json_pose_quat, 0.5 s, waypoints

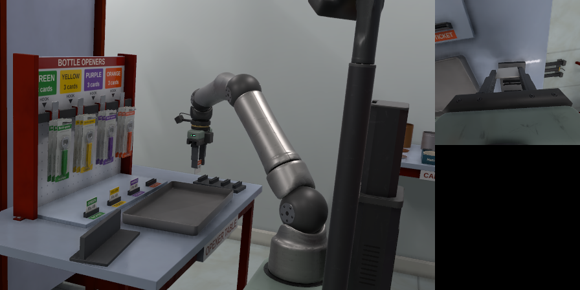R 494 -447 854, -1 0 -100, -5 -100 0, 49. Base. Camera -155 1239 1279, 32 -93 -19, -94 -34 7
{"arm": {"position": [0.494, -0.447, 0.854], "rotation": [0.002, 1.000, -0.024, -0.002], "gripper": 0.049}, "base": [0.000, 0.000, 0.000]}

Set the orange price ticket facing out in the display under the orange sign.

{"arm": {"position": [0.516, -0.387, 0.887], "rotation": [0.002, 1.000, -0.012, -0.001], "gripper": 0.039}}
